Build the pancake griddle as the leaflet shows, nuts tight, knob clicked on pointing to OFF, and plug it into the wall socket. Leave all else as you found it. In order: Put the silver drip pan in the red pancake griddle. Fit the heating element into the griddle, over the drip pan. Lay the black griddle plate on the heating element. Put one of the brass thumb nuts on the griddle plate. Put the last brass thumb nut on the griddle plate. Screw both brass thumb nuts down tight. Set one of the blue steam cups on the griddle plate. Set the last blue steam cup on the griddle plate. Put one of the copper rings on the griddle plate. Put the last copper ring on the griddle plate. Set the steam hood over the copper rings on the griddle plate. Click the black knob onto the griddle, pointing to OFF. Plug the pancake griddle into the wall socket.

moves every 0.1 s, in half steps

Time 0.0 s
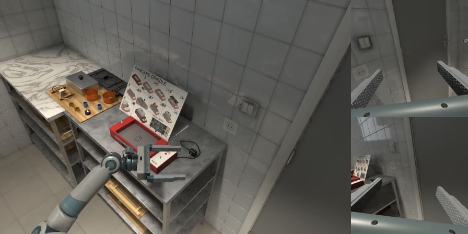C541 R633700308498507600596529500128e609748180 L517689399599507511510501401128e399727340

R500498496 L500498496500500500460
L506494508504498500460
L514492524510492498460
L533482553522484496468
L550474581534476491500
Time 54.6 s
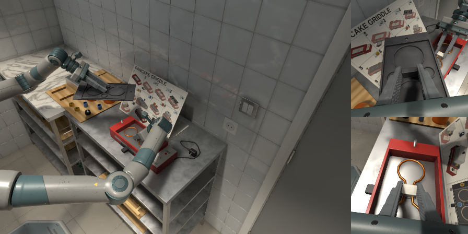C541 R460735479449572547567499574033e458694371 L419686515576564503503500400036e303693532

R500502496
R500494496
R500486496
hold
hold
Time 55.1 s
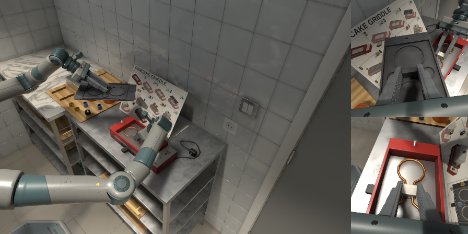C541 R460735479449573546567500574033e458693370 L420686516576565502503500400036e303693532

hold
R496494496500500500500
hold
hold
hold
R496496498
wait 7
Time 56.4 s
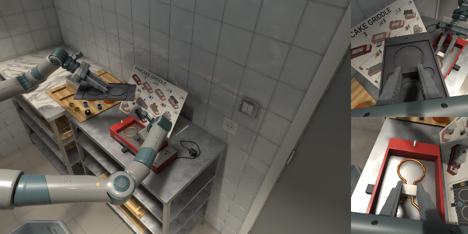C541 R460735479449573546567500574033e458693371 L420686515576565502503500400036e302693532

R496496498500500500512
hold
hold
hold
R498498498
R500486498500500498500
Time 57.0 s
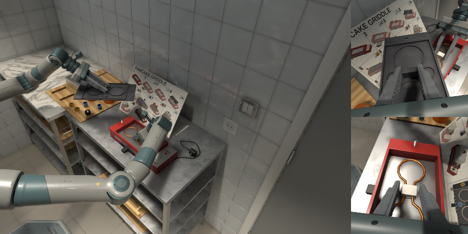C541 R460735479449573546567500574045e458693371 L419686515576565502503500400036e302693532

R502470496
R502448494
R502432492500502498500
R486424488500506500500
R464424485500512500500 L496494496
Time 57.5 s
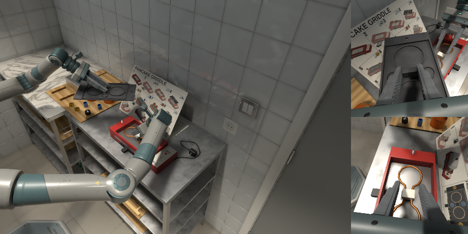C541 R460723478450573547568500573045e460689369 L419686515576565502503500400036e302693532

R432438481500518502500 L508500488500506498500
R404456480502526502506 L522508476500512498500
R386478476502530502500 L545520455500522498500
R377494474502530502500 L567528439500532500500
R375504474502530504500 L581536426500538500500
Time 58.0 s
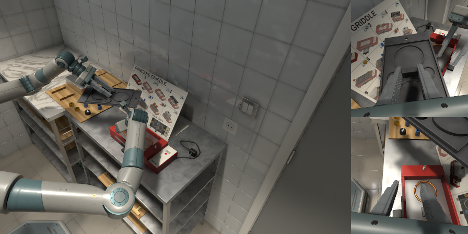C541 R440717474461573556581499558051e461688355 L428690508576565491489500401036e307695529

R375510474502530504500 L588536420500540498500
R377512474504532504500 L588538418500542498500
R379512474504530504500 L586540418500542498500
R396510478502524504500 L584544418500542498500
R420504484502518502500 L582548420500542498500
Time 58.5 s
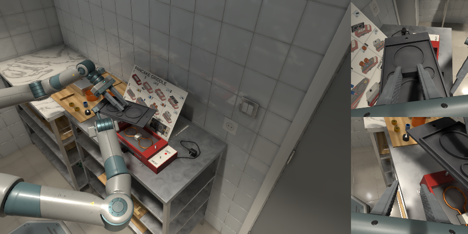C541 R417720469472571564592500540051e461690347 L447700491569565468458500409036e324697521

R452500489500512502500 L581556424500542498500
R476500494 L575562428500542498500
L563566437500536498500
L547568449500530498500
L527556467500520498500
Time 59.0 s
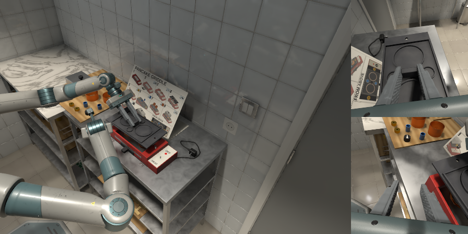C541 R413720468474571565593501536051e461691347 L462715478558564450435500424036e340698507

L512540484
L500518494
L496504498
hold
hold
hold
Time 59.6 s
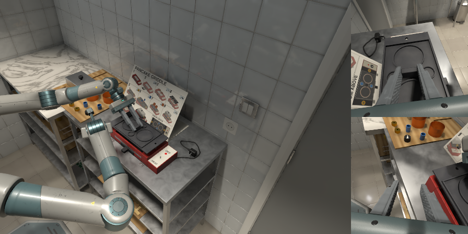C541 R413720468474571565593501536051e461691347 L463719477557564449433500426036e343699505

hold
R494498500
R494500500 L494490500
hold
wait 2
L496496500
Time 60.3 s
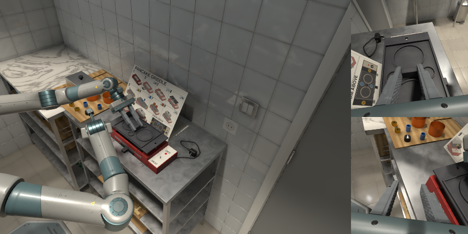C541 R413720468474571565593501536051e461691347 L463719477557564449433500426036e343699505

L496502500
L498508498
L496510498
L496510498500502500500
L496506500
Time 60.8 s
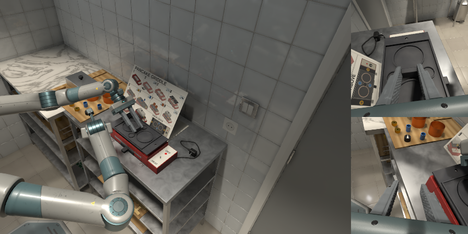C541 R413720468474571565593501536051e461691347 L463722477556564448432500426036e343700504

hold
L496496500
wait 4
L494494500
hold
hold
hold
L496498500
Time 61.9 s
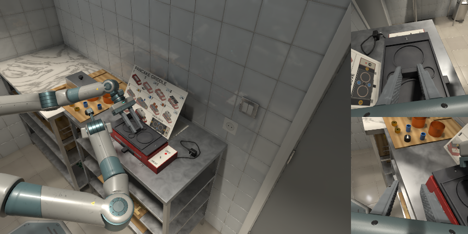C541 R413720468474571565593501536051e461691347 L463723477556565448432500426036e343700504

L496504500
L496510500
L496512500
L496510500498500498500
L494506500
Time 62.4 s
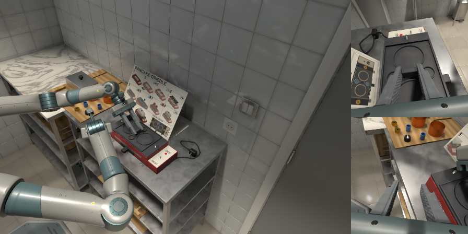C541 R413720468474571565593501536051e461691347 L463726477556565448432500426036e342702503

L494502500
hold
hold
L496494500500500498500
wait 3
L496498498500500500512
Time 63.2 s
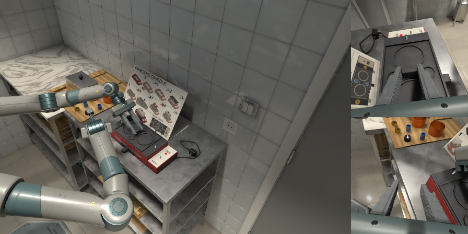C541 R413720468474571565593501536051e461691347 L463726477557564448432500426036e342703504

hold
hold
hold
L496496500
L496488502
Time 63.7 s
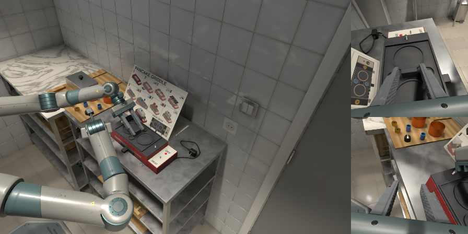C541 R412720468474571565593501536051e461691347 L463726476557564448432500426048e342703503

L490472506502498502500
L482448512
L468428523502492502500
L449418539502484502500
L429420555502474504503
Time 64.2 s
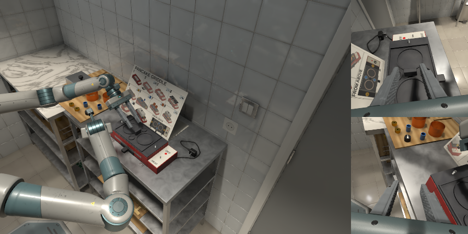C541 R413720468474571565593501536051e461691347 L458714481559565452437500422048e339699509

L411428570502468504500
R492498506 L400442578502464504500
R482500520500498500500 L392454582502462504500e401500566
R469504541500496500500 L390462584502462506500e401500558
R449508567500494500500 L388470586502462506500
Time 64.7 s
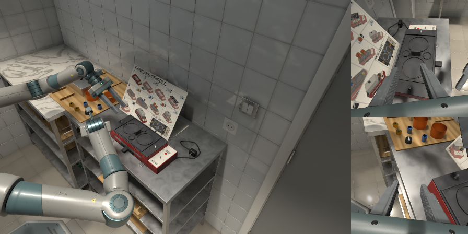C541 R410721472473571565593501538051e461692351 L437703498567568471460500408051e319697523

R436510587500494498500 L386478588502462506500
R424512602500492498500 L384486588502462506500
R420514608500492498500 L382492590500462508500
R418514608502492500500 L382494588500462508500
R420512608502492500500e460514625 L382500588500462508500
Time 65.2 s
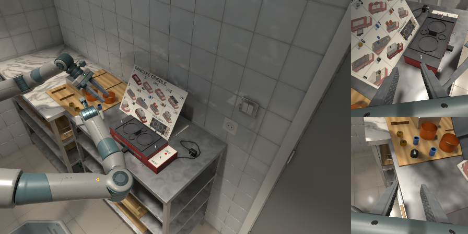C541 R394724494469571563590501543051e456697377 L413701517569572491487500401051e296696533

R422512606502492500500 L384504586500462508500
R422512606502492500500 L384508586500462508500
R420512606502492498500 L384510586500462506500
R420514606502490498500 L382514586500462506500
R420512606500492500500 L382518586500462508500
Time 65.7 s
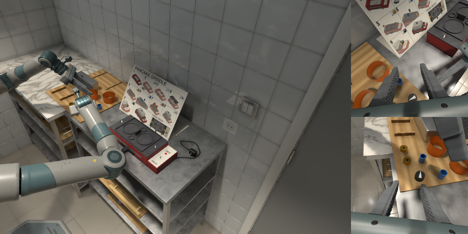C541 R379727514466571562588500548051e445698402 L391703534567574508512500401051e273695536

R422512606500492500500 L382518584498462508500
R424512604502492500500 L384520584498460508500
R432512595502492500500 L384520582498460506500
R443508575502494500500 L386522580498462506500
R461504553 L393520574498466506500
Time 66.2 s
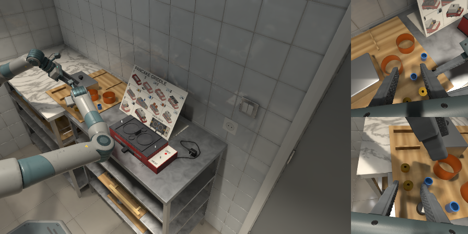C541 R364730535462571559584501554051e430698422 L367708552558577524539499408051e251694535

L413516560498472506500
R492498510502500500500 L439510541500480504500
L468506521500488504500
hold
hold
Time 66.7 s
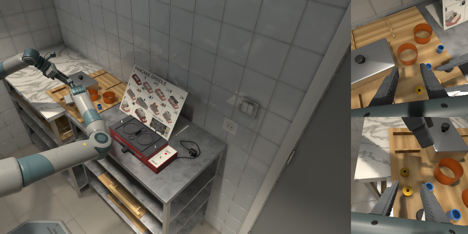C541 R361730539462571559584500554051e427698425 L354711561552579532552500415051e242692534

R500498496
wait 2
L500496496
R502496496
R504496494 L502496494
L504496494
hold
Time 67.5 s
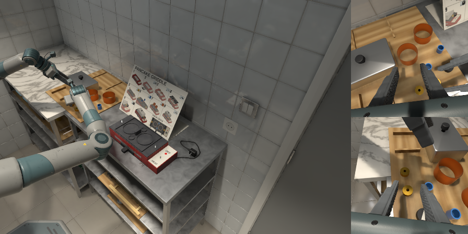C541 R362730539462571559584500554051e427698425 L355711561552579532552500415051e242692534

hold
L500498496
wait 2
R498508500
R494518504
R488536510
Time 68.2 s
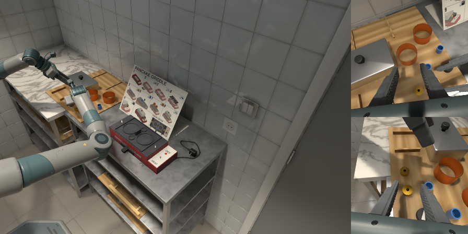C541 R362732539462571559584500554051e427699425 L355711560552579532552500415051e243692534

R486548514
R486554514
R488548510
R494534506
R498520502
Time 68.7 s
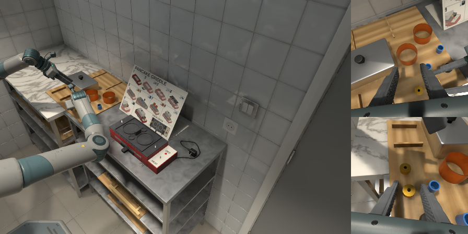C541 R359741542461571559584500554051e423704426 L355711561552579532552500415051e243692534

R498510500
hold
hold
R500498498500500500470
hold
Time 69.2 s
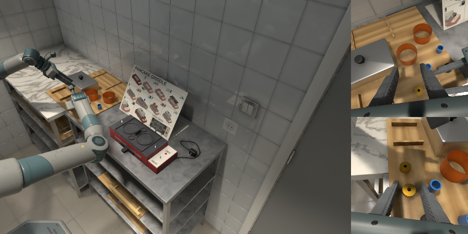C541 R359743543462571559584500554051e422705426 L355711560552579532552500415051e243692534

hold
hold
R500496496 L500500496
R500488496 L496508490
R500478494 L492522484
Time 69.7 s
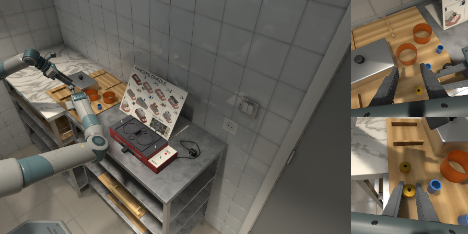C541 R359743543462571559584500554027e422705426 L355711560552579532552500415051e242693534

R504456488502502500500 L483542474500498498500
R510438476502506500500 L477560464
R523422450500512500500 L473574457500496500500
R539418425500520500500 L471574457
R554422407500524500500e569468443 L477564460500498500500
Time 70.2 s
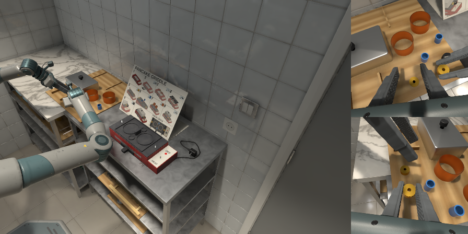C541 R362731536466571562587500549027e429700423 L350724554552579533554500416051e235697530

R568430401500528500500e573468433 L483546470
R580436400500528500500 L490526482
R590442402498528500500
R600450406498528500500
R606456410498530500500
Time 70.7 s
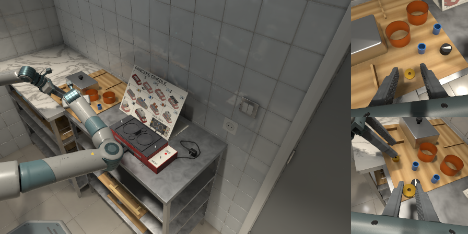C541 R379718516479571567595500530027e443694407 L348730550552579533554499416051e231698528

R614462414500530500500
R618468418500530500500
R622472420500530500500
R624478423498530500500e544482401
R629482425500530500500e538480401
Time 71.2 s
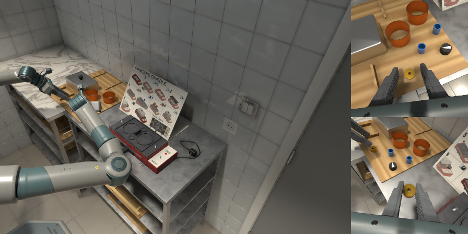C541 R403712500494571571600500509027e454691387 L348730550552579533554499416051e231698528

R629484429500528500500
R631488429500528500500
R633488431500530500500
R633492433500530498500
R633494433500530498500
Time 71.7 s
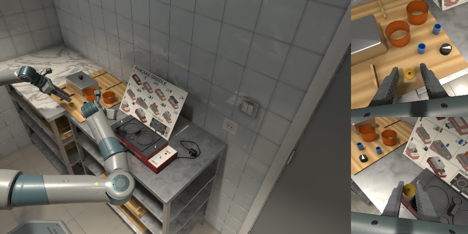C541 R428709487507571570600500490027e460688366 L348730550552579533554499416051e231698528

R633496433500530498500e510486416
R633498433500530500500
R633498433500530500500
R631500431500530500500
R629502429500530500500
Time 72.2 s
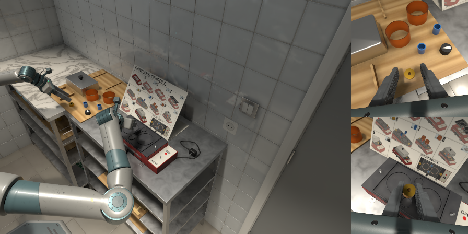C541 R456709474522571567595500470027e462686348 L348730550552579533554499416051e231698528

R623502430500528498500 L500498498
R601502438500524498500e497490448
R573500453500518498500
R541500471
hold
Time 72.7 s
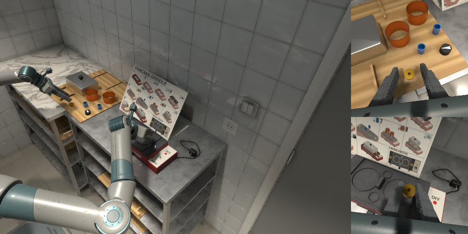C541 R478710461534571562588499453027e461685337 L348730550552579533554500416051e231698528

R504498494500502500500
hold
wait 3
R498498500
R496498500 L498500500
hold
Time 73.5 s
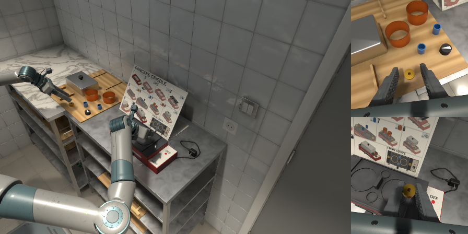C541 R479710461534571562588499452027e461685337 L348730550552579533554500416051e231698528

hold
hold
L498508500502498500500
L500520504
L502538506
L506550510
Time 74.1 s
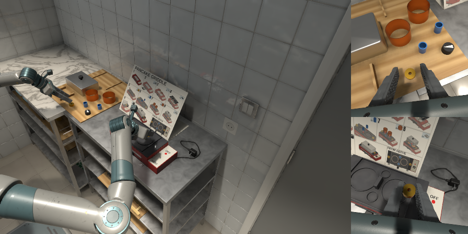C541 R479710461534571562588499452027e461685337 L348733551552579534555500416051e231700528

L508554508
L508548506
L506536504
L502522502
L500510500
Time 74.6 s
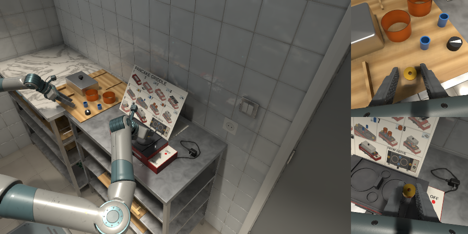C541 R479710461534571562588499452027e461685337 L350742553552579534555500416051e231704526

hold
hold
L500498498500500500470
hold
hold
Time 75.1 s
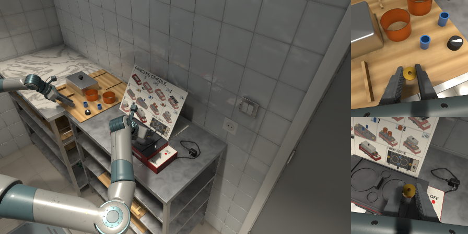C541 R479710461534571562588499452027e461685337 L350743553552579534555500416029e231704526

hold
R500498498 L498496498
R510502494 L498490498
R522508490500498500500 L500478498
R538520481 L510456494
R548532477500496500500 L524438484500504500500
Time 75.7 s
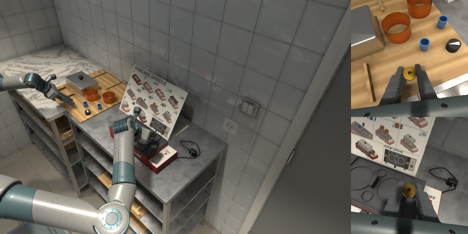C541 R482712460534571562588499453027e461685335 L350741553552579534555500416028e232704527

R540544481 L551426467500510500500
R528546487 L579426450500514500500
R512542492 L601432438500518500500e615504530
R504530496 L611440432500520500500e629502527
R500516498 L617446430500522498500
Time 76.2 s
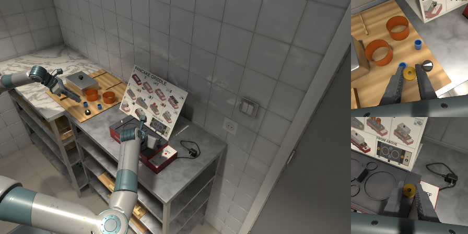C541 R488721457533571562589499454027e460688331 L369726542555579528545500411028e250703532

L619452428500522498500
L621456426502522498500
L620460424502520498500
L622464424500520498500
L623470426500520500500
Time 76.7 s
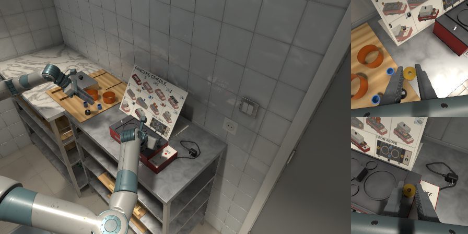C541 R488721457533571562589499454027e460689331 L392718528559579520532500405028e279703534

L623474426500522500500
L622478424500522500500
L622482424500522498500
L622490424500520498500
L622496424500520498500
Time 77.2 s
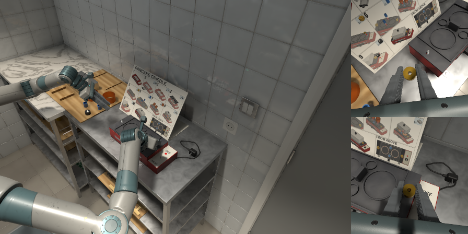C541 R488721457533571562589499454027e460689331 L418714513560579510517500401028e306700528

L619504426500520498500
L601518438500516498500
L577530452502514498500
L543536473
L518532488
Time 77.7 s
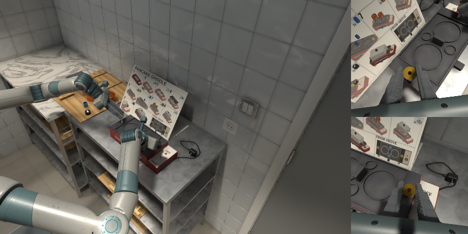C541 R488722457533571563589500454027e460689331 L439719500561579504505501400028e323700520

L502522496
hold
hold
hold
hold
hold
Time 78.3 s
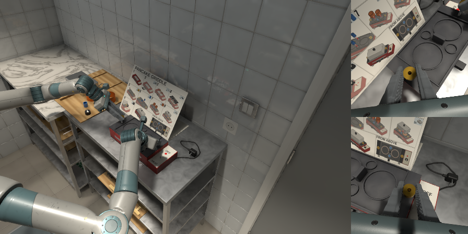C541 R488721457533571563589500454027e460689331 L440722500562579504505501400028e323702519

hold
hold
R496496500 L496496502
L494496504
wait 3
R496496500
hold
R496498500 L498500498
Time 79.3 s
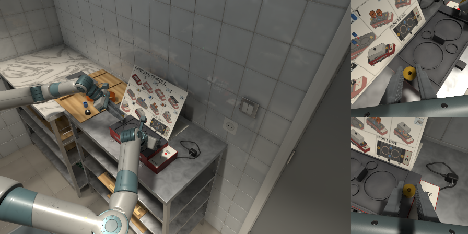C541 R488721457533571563589500454027e460689331 L439722500562579504505501400028e322702520

R496502500 L498502498498500500500
R496508500502500500500 L498508498
R496514500 L498512498498502500500
R498516498 L498516498
R498516500 L498516500
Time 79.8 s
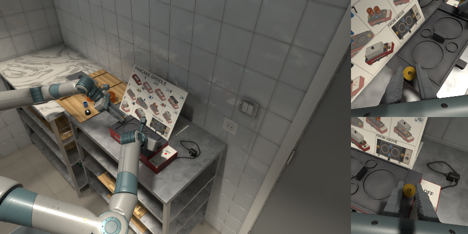C541 R488724457533570563589500454027e459690331 L440724500561579502504500400028e322703519

R496514500 L496514500
R496510500 L496510500
R496506500 L496506500
R496502500500500502500 L496504500500500500504
hold
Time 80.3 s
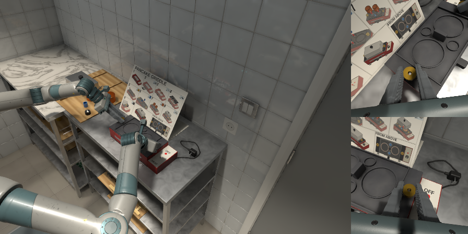C541 R488726457533570563589500454027e459691331 L440726500562578502504500400028e321704519

hold
hold
hold
hold
R498498500500500500500 L498498500500500500500
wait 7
R498498500500500500513 L498498500500500500512
hold
